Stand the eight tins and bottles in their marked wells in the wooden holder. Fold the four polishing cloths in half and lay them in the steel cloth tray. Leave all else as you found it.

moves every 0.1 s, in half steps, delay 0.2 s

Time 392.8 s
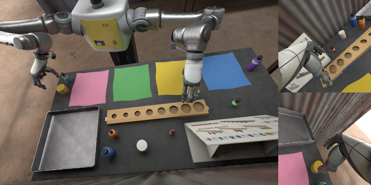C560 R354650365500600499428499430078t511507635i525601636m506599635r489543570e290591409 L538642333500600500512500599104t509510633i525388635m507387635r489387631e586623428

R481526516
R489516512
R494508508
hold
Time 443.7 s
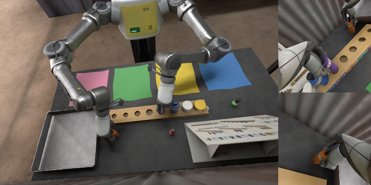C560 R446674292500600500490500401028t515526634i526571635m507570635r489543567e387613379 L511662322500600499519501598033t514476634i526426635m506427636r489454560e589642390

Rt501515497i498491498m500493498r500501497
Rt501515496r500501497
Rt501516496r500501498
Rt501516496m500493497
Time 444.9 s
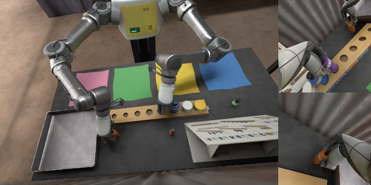C560 R447674292500600500490500401028t515526634i526571636m506569635r489547560e387613379 L512663322499600499519501598033t514476634i526426635m506427636r489454560e589643391

Rt502518496 L500510503t502482496
Rt502518496 L500510503
Rt502518495 L500510503
Rt502518495 L500510503
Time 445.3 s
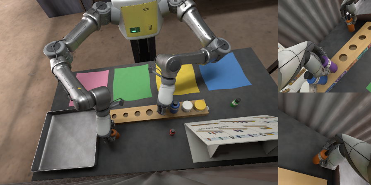C560 R446674292500600500490500401028t515526634i526571636m506569635r489547560e387613379 L512666322499600499519501598033t514476634i526426635m506427636r489454560e589645391

Rt502518495 L502508501
Rt502518496 L502506501
Rt502518496
Rt502518496
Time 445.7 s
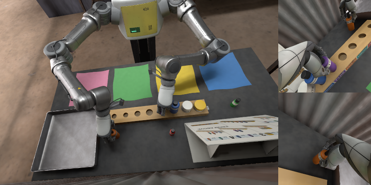C560 R446674292500600500490500401028t515527634i526571636m506569635r489547560e387613379 L512669322500600499519501598033t514476634i526426635m506427636r489454560e590646392

Rt502518495 Lt502482496
Rt502518495 L502498504t502482496
Rt502518495i498489497 Lt502482496
Rt501518496 L500498503t501491498i499505499m500504499
Rt501518496 Lt500499500i500501500m500501500
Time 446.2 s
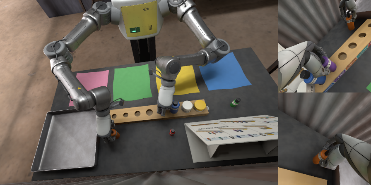C560 R446674292500600500490500401028t515527634i526571636m506569635r489547560e387613379 L512670322500600499519501598033t514476634i526426635m506427636r489454560e590647392

Rt501518496 Lt500501500i500499500m500499500
Rt502518495
Rt502518495 Lt500500499i500499500m500499500
Rt502518495 Lt500501500i500499500m500499500
Rt501518496 Lt499504500i500495500m500495500r500500501
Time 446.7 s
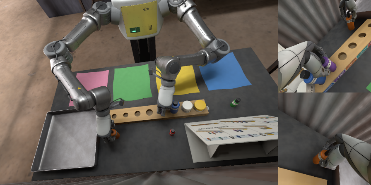C560 R446674292500600500490500401028t515526634i526571636m506569635r489547560e387613379 L512670322500600499519501598037t514478634i526424636m506426636r489454560e590647392

Rt501518496 Lt499507500i500491500m500490500r500502505
Rt501518496 Lt499507500i500491500m500490500r500501506
Rt501518495m501493497 Lt499503500r500501506
Rt501518495 Lr500501506
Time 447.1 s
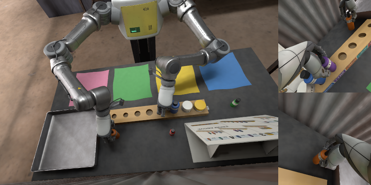C560 R446674292500600500490500401028t515526634i526571636m506569635r489547560e387613379 L512670322499600499519501598049t513483634i526417636m506418636r489455563e590647392

Rt501518495 Lm501499499r500501505
Rt501518495
Rt501518496
Rt502518496
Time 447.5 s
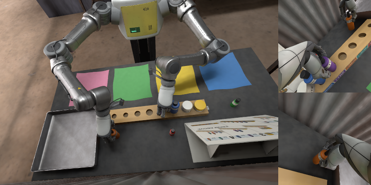C560 R447674292500600500490500401028t515526634i526571636m507569635r489547560e387613379 L512670322499600499519501598055t513485634i526414636m507414635r489456570e590647392

Rt502518496
Rt502518495
Rt502518495 L500494503
Rt502518496 L500488503
Rt502518496 L500476503
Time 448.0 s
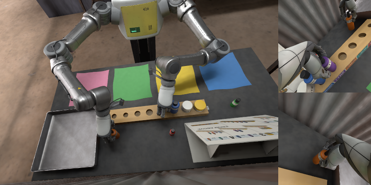C560 R447674292500600500490500401028t515526634i526571636m507569635r489547560e387613379 L512670322500600499519501598055t513485634i526414636m507414635r489456571e590647392

Rt502518496 L500462503
Rt502518496 L500448503
Rt502518496 L500440503
Rt502518496 L506438502m500501500
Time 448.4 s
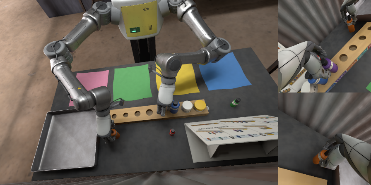C560 R447674292500600500490500401028t515526634i526571636m507569635r489547560e387613379 L512664322499600499519501598055t513485634i526414636m507414635r489456571e589644391

Rt502518496 L518444503501500498500e506460495
L535456505t500499500i500501500
L556470507500498500500
L575484508t500497500i500502500m500501500
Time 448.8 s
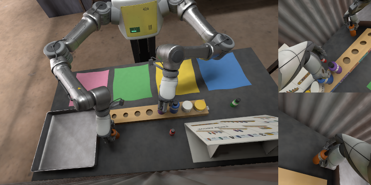C560 R446674292500600500490500401028t515526634i526571636m507569635r489547560e387613379 L514651322500600499519501598054t513485634i526414636m507414635r489456571e590637389

R503492502 L589494509t500499500i500501500
R502484501 L598498507
R500472503 L599500508501498498500
R500462503 L598500510
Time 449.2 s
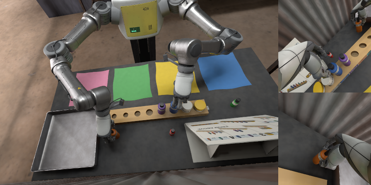C560 R447674292500600500490500401028t515526634i526571636m507569635r489547560e387613379 L531649323500600499519501598051t513483634i526415636m507415635r489456571e600635396

R500452503 L598502510500498500500
R504450505 L598502510t500499500i500501500m500501500
R510454510 L598502510
R523464516500498500500 L598500510501498498500t500498500i500502500
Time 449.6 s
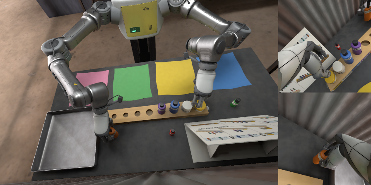C560 R447665292500600500490500401028t515526634i526571636m507569635r489547560e387609379 L553650325500600499517501598052t513483634i526415636m507415635r489456571e614635407

R533474523500496500500 L599500508t500499500i500501500
R543484530500494500500 L598502507500498500500m500501500e537486548
R550492533500494500500 L598502510
R555496536500494500500 L598500510500498500500
